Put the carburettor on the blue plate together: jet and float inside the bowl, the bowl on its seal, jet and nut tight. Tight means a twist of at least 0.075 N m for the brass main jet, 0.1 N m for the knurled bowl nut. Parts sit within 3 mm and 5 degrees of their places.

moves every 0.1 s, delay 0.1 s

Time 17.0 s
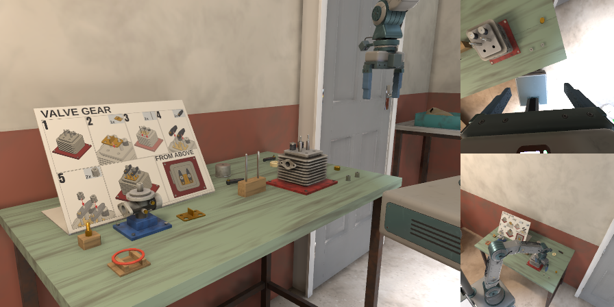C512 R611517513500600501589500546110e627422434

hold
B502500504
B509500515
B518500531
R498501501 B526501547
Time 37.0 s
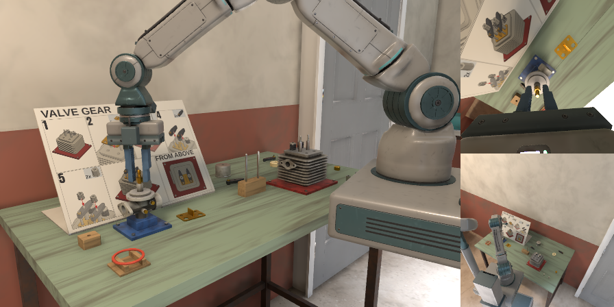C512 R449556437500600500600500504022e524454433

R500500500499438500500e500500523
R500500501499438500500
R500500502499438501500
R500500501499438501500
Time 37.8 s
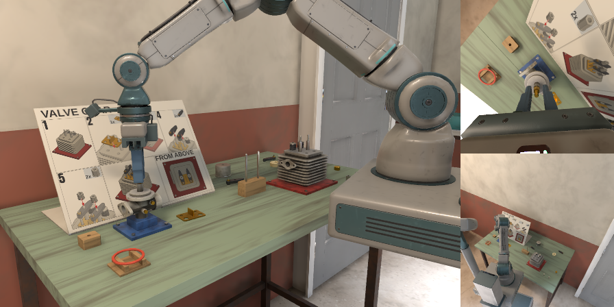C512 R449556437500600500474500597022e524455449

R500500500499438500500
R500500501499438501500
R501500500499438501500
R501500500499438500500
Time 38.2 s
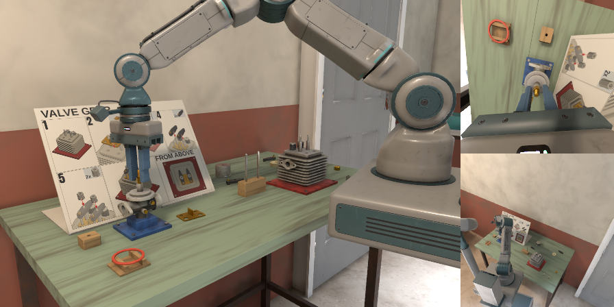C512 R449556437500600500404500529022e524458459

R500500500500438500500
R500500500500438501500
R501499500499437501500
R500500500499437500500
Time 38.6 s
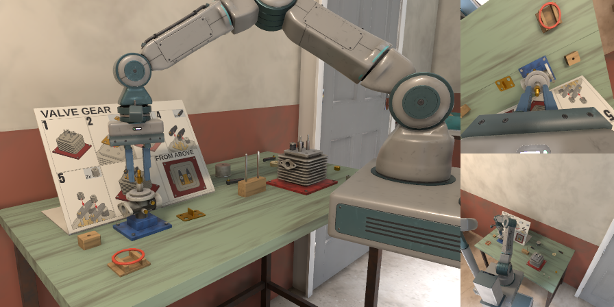C512 R449556438500600500412500453022e524461464

R500500500499438500500e499514519
R500500499499438501500
R501499500499442501500
R500499500500463501500
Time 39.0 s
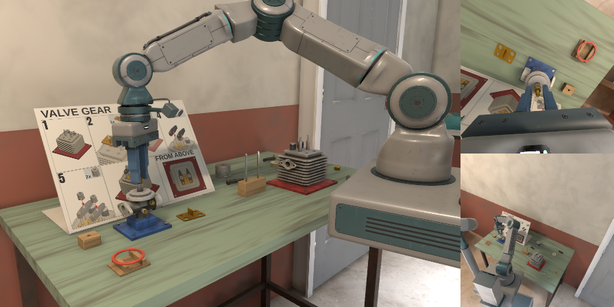C512 R449556438500600500491500400022e524467473

R500501500500485500500
R500500500
hold
R500500500500505500478
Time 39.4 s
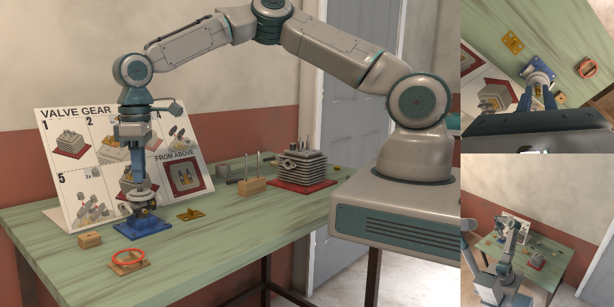C512 R449556438500600500505500400022e524468474

R500500500500526500500
R500500501501548500500
R500500501501560500500
R500500501501562499500e501490486
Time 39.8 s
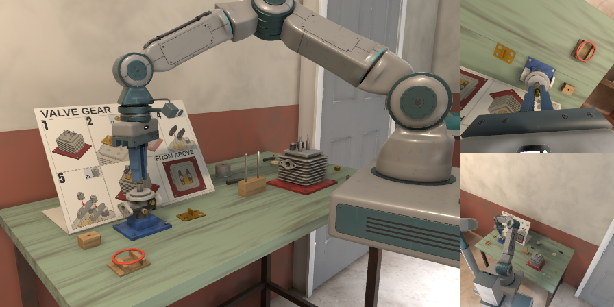C512 R449556437500600500460500408011e524466471

R500500501500563499500
R500500501501563499500
R500500501501562499500
R500500501501562499500
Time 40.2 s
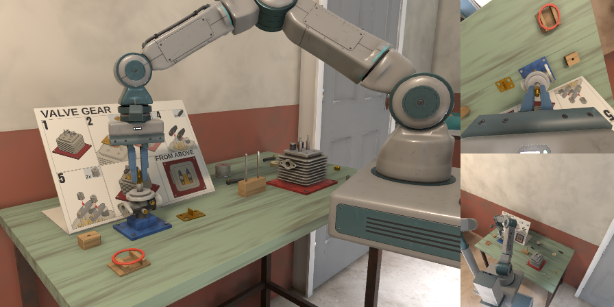C512 R449556437500600499403500474011e524461465

R500500501501563499500
R500500501501563499500
R500500501501562499500
R500501501501562499500
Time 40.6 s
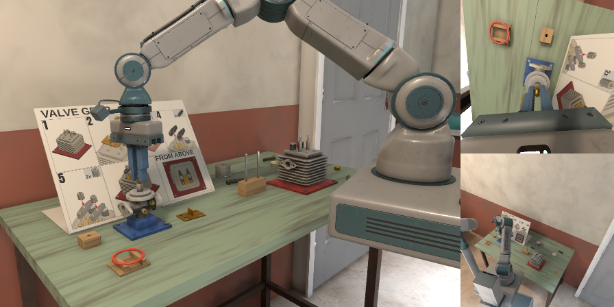C512 R449556437500600499427500568011e525456455

R500501501501562499500
R500501501501562499500
R500501501501562499500
R500501501501563499500e499498483
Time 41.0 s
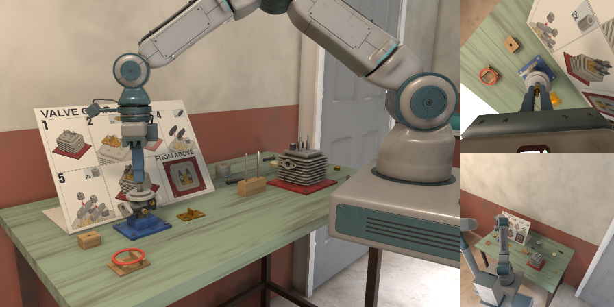C512 R449556437500600499507501600011e525454447

R500501501501563499500
R500501501501562499500
R500501501501562499500
R500501501501562500500
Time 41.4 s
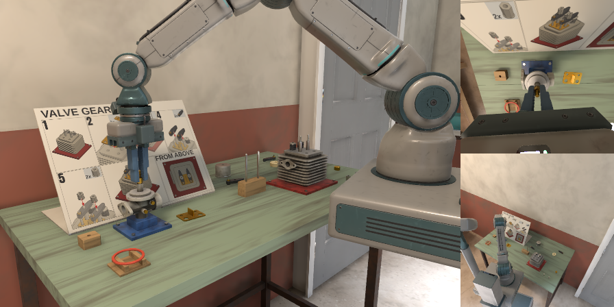C512 R449556437500600499583500556011e524454439

R500501501501562500500
R500501500501563499500
R500501500501563499500
R500501500502562499500
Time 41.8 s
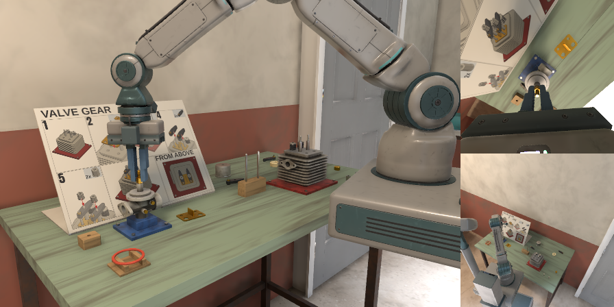C512 R449556437500600499598500481011e524454433

R500500500502562499500
R500500500501562500500
R500500499501562500500
R500500499501558500500
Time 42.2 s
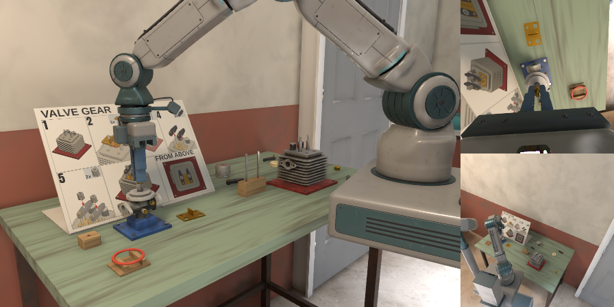C512 R449556437500600499547499412011e524455425

R500500500501538500500
hold
R500500500
hold
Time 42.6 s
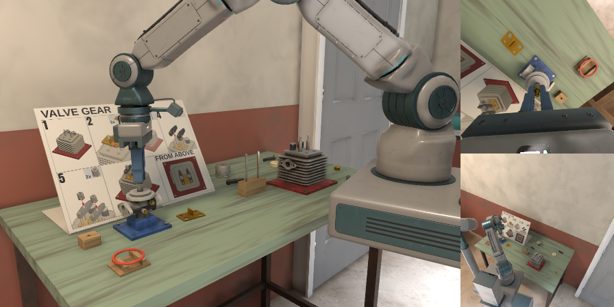C512 R449556437500600500504500400011e524456420

R500500500500496500514
R500500500500475500511
R500500500500452500500
R500500500499440500500
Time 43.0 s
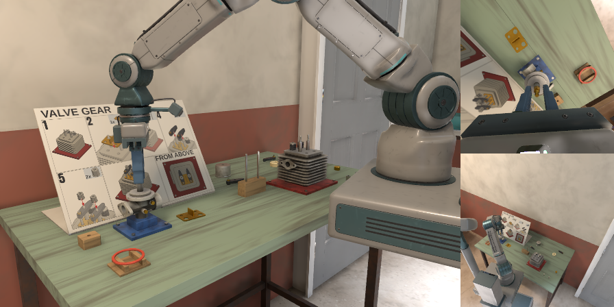C512 R449556437500600500527500404022e524456421

R500500501499438500500
R500500501499438500500
R500500501499438500500e501497523
R500500501499438500500
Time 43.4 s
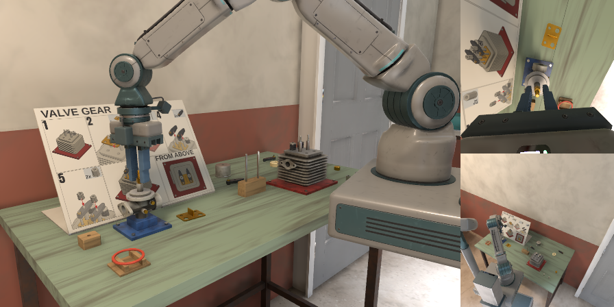C512 R449556437500600500596500471022e524454431

R500500501499438501500
R500499500499437501500
R500499500499437500500
R500500500499438500500
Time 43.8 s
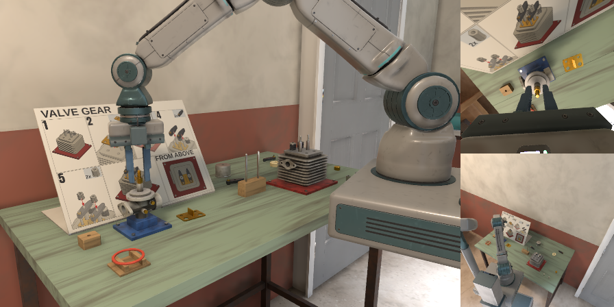C512 R449556437500600500582500557022e525454439

R500501500499438500500
R501500500500438500500
R501500501500438500500
R501500500499438500500
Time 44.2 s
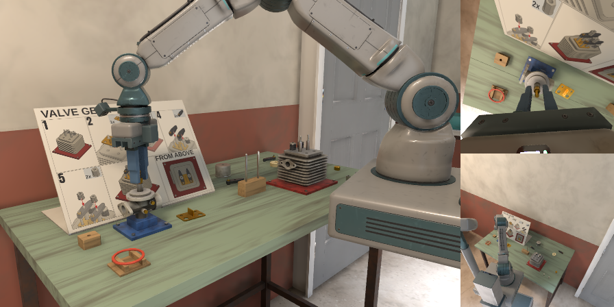C512 R449556437500600500507500600022e524455447

R500500500499438500500
R499500500499438501500
R500500500499437501500
R501500501500437500500
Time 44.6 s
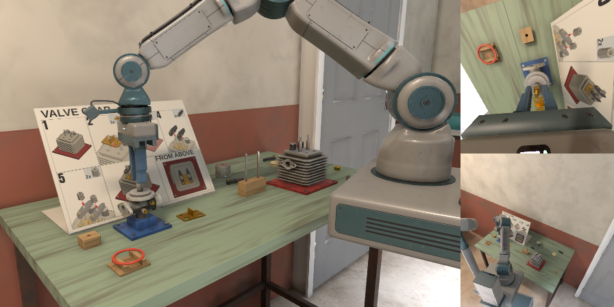C512 R449556437500600500435500576022e524456453

R501500500500438500500
R500500499499438500500
R500500500499438500500
R500500501499438501500e500511521
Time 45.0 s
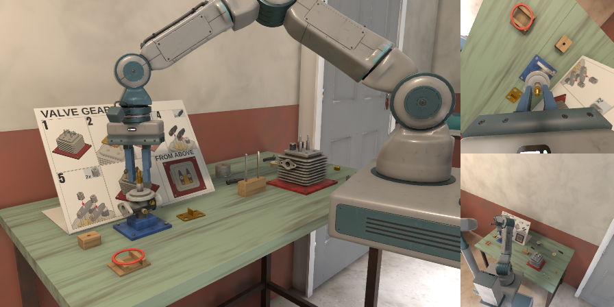C512 R449557437501600500401500485022e524460462

R500499500499438501500
R500500500499438501500
R500500500500438501500
R501500500500437501500
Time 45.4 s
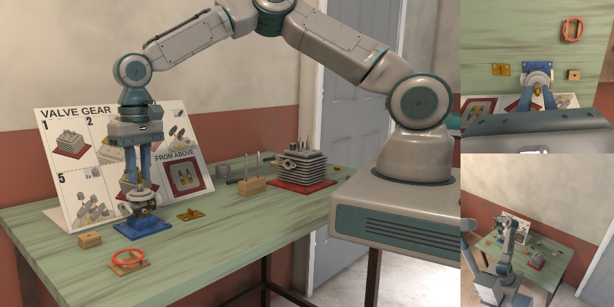C512 R449557437500600500441500420022e524464468

R501500500500441500500
R500500500499463500500
R500500500499486500500
R500499500500498500500
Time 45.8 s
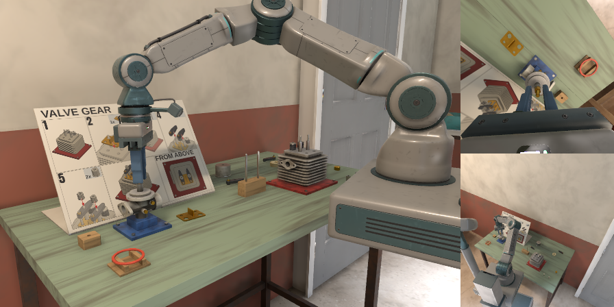C512 R449557438500600500504500400022e524468474

hold
R500500499500504500478
R500500500500525500500
R500500501500548500500e500492491
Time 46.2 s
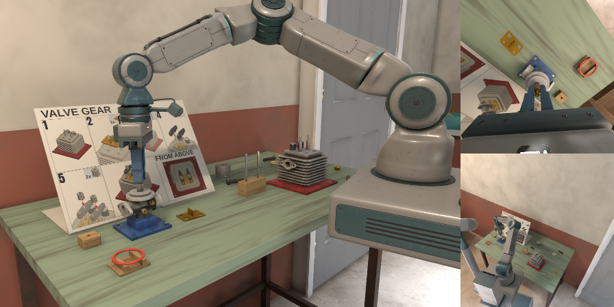C512 R449557437500600500499500400011e524468473

R500500501501560499500
R500500501501562499500
R500500501501563499500
R500501501501563500500
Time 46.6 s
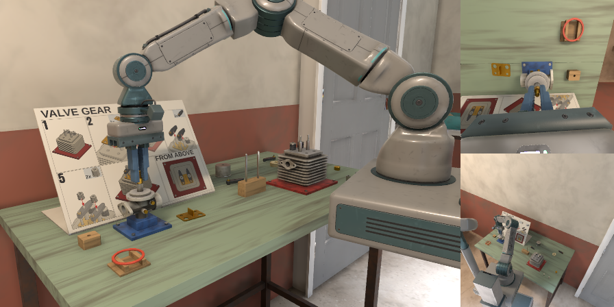C512 R449557437500600499424500435011e524464468

R500501501501562499500
R500501501501562499500
R500501501501562499500
R500501501501563499500
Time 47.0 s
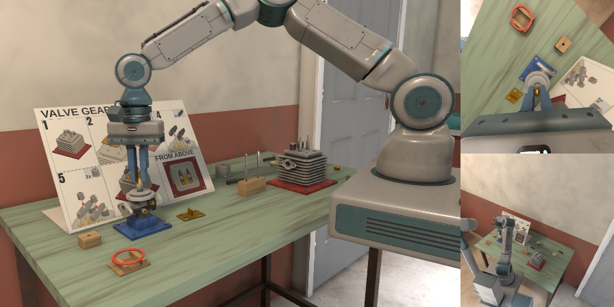C512 R449556437500600499404500529011e524458459

R500501501501563499500e499494483
R500501501501562499500
R500501501501562499500
R500501501501562499500
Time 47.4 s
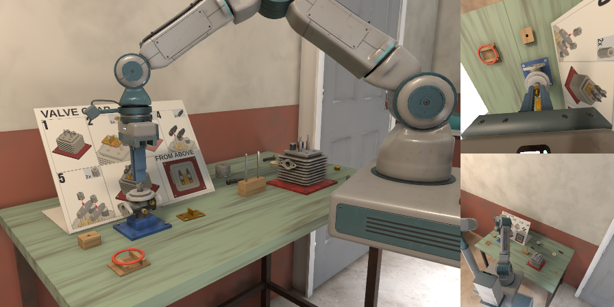C512 R449556437500600499464500593011e524455451

R500501501501562499500
R500501501501562499500
R500501501501563499500
R500501500501563499500
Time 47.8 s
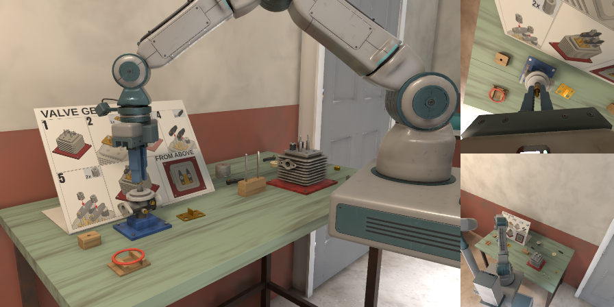C512 R449556437500600499550500586011e524454443

R500501500501562500500
R500501500501562500500
R500501500501562499500
R500501500501562499500
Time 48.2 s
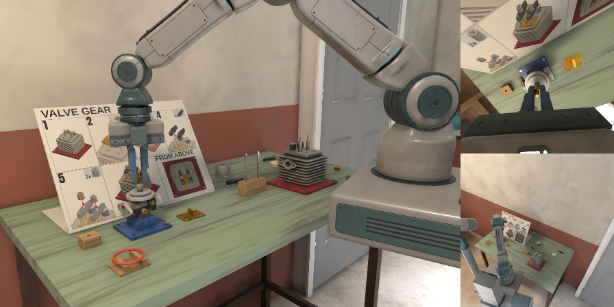C512 R449556437500600499599500515011e524454435

R500501499501562500500
R500501499501562500500e500502483
R500501499501562499500
R500501499501563499500
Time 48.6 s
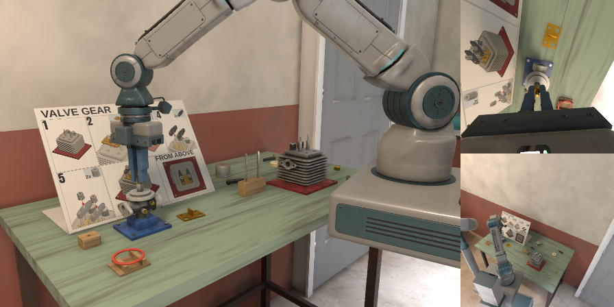C512 R449556437500600499573500432011e524454428

R500501499501563500500
R500501499501558500500
R500500499501537500500
hold
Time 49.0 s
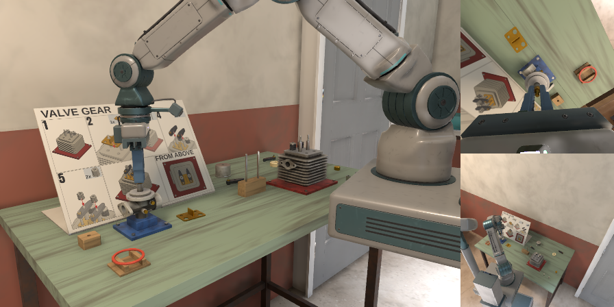C512 R449556437500600500509500400011e524456421

R500500499500502500500
hold
R500500499500496500514
R500501499499475500511
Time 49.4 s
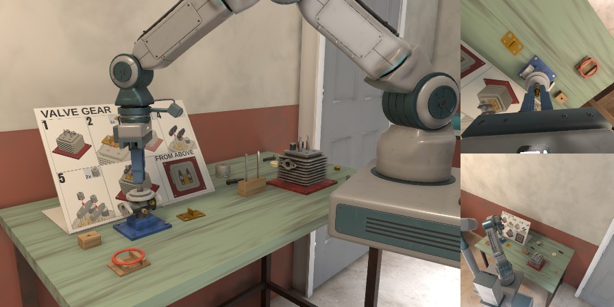C512 R449556437500600500504500400012e524456420

R500501500499452500500
R500500502499440500500
R500499502500438500500
R500499501499437500500
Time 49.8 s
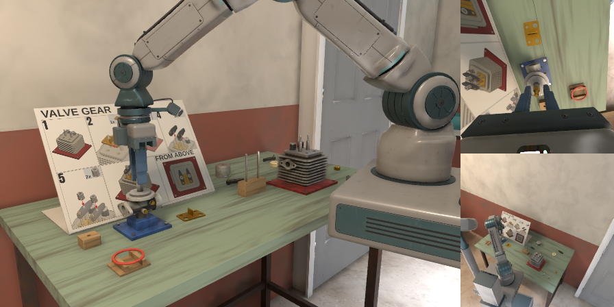C512 R449557437500600500565500424025e524455425

R500500501499437500500
R500500501499438500500
R500500500499438500500
R500500500499438500500
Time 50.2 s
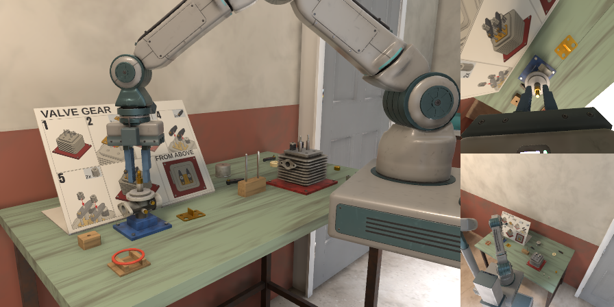C512 R449557437500600500600500504022e524454433

R500500501499438500500
R501500500499438500500
R501500500499437500500
R500500500499437501500
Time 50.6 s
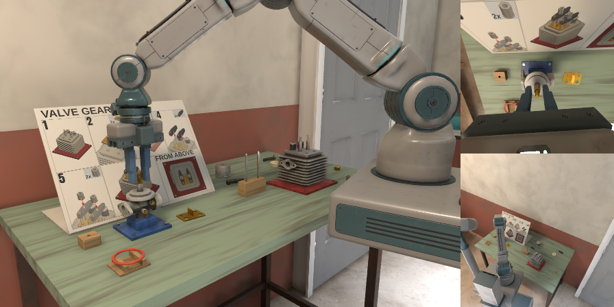C512 R449557437500600500550500587022e524454443

R500500500499442501500
R500500500500463500500
hold
R500500499500498500500
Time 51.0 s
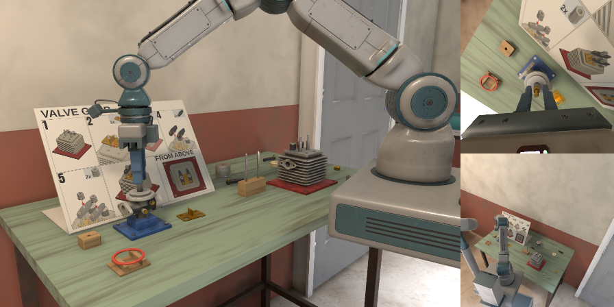C512 R449557437500600500497500600022e524455448

hold
R500499499500504500478
R500500500500524500500
R500500500500547500500e500498489
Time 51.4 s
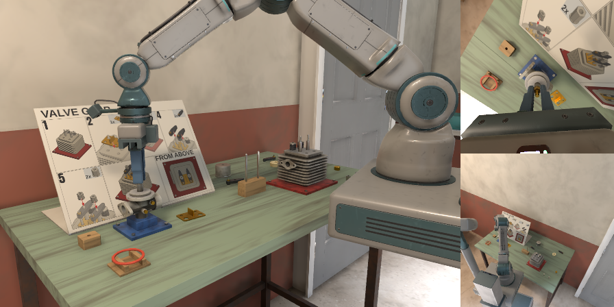C512 R449557437500600500501500600011e524455447

R500500500500559500500
R500500500501561499500
R500500500501561499500
R500500499501562500500
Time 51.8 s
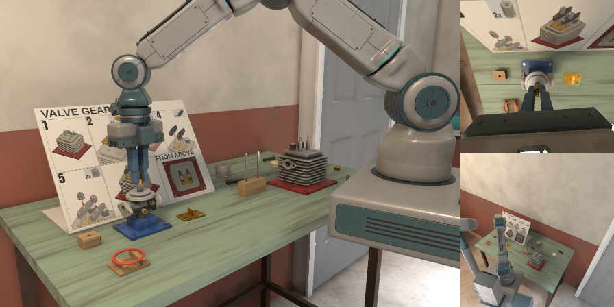C512 R449557437500600500575500567011e524454441

R500500499501562500500
R500500499501561500500
R500500499501561500500
R500500499501561500500
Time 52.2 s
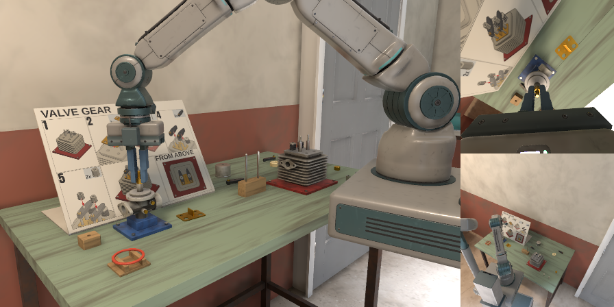C512 R449557437500600500599500484011e524454433

R500500499501561500500
R500500499501560500500
R500500499500552500500
R500500499500542500500
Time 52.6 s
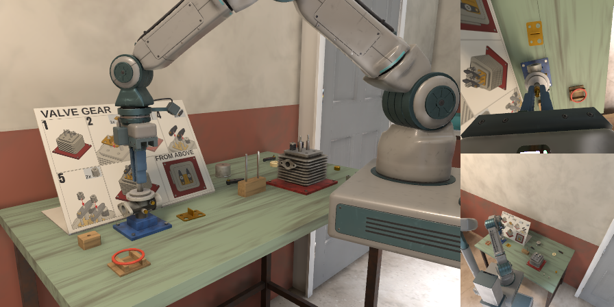C512 R449557437500600500545500411011e524455424

R500500499500531500500
R500500499500522500500
R500500499500511500500
R500500499500504500500
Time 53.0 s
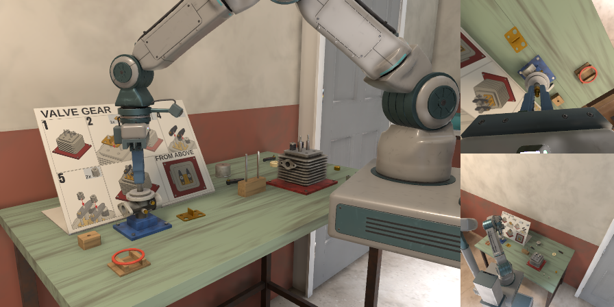C512 R449557437500600500514500401011e524456421

hold
hold
R500500499500500500514
R500500499500500500511
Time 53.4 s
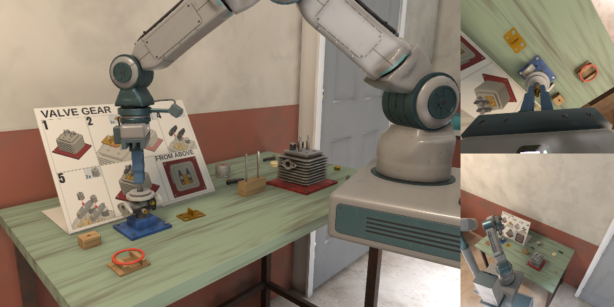C512 R449557437500600500513500401011e524456420

hold
R500500501
hold
hold
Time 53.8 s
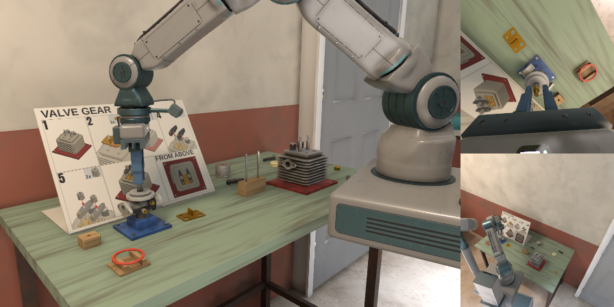C512 R449557436500600500513500401022e524456420

hold
R501489501500500500540
R502477503500500500540
R509467513500498500530
R518466527500495500500
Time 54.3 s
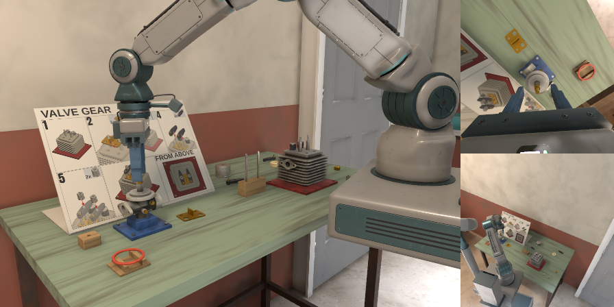C512 R449551437500600500513500401067e527452421

R528476543500489500500
R535489552499483500500
R538499556499480499500
R538503556500479499500
